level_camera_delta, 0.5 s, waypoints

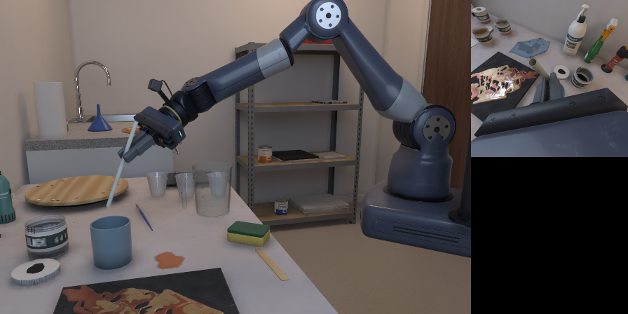R -230 150 760, -64 53 -56, -76 -30 58, 7. Camera 390, 0 20 98, 100 1 0

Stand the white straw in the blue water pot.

R492506505499500500498
